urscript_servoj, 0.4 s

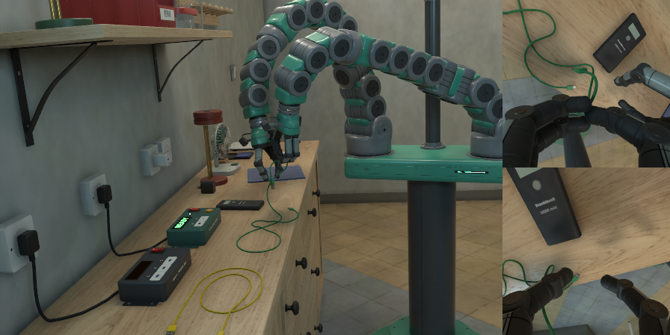R joints 30 8 0 27 18 17 144, 525 -406 891, 13 20 -97, -99 11 -11, 67, tips 0 -24 145, 12 96 134, -12 24 147. L joints -55 22 11 2 8 34 89, 589 -335 952, -14 -24 -96, -60 -75 28, 0, tips 0 8 130, 12 -3 131, -12 -3 130. Camera 1986 239 1279, -88 -42 -22, -42 91 -8
servoj([0.5318, 0.1456, 0.0002, 0.4629, 0.3102, 0.2894, 2.5060]) # right
rq_move(120) # right
set_thumb([0.000, -0.024, 0.145]) # right
set_index([0.012, 0.096, 0.134]) # right
set_middle([-0.012, 0.024, 0.147]) # right
servoj([-0.9564, 0.3884, 0.1839, 0.0370, 0.1413, 0.5922, 1.5473]) # left
rq_move(255) # left
set_thumb([0.000, 0.008, 0.130]) # left
set_index([0.012, -0.003, 0.131]) # left
set_middle([-0.012, -0.003, 0.130]) # left

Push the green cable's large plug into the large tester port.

servoj([0.4389, 0.2116, 0.1070, 0.3692, 0.2735, 0.3754, 2.2722]) # right
set_thumb([0.000, -0.024, 0.146]) # right
set_middle([-0.012, 0.024, 0.146]) # right
servoj([-0.9219, 0.3955, 0.2057, 0.0297, 0.2000, 0.5914, 1.9560]) # left
set_thumb([0.000, 0.005, 0.128]) # left
set_index([0.012, -0.001, 0.129]) # left
set_middle([-0.012, -0.002, 0.130]) # left
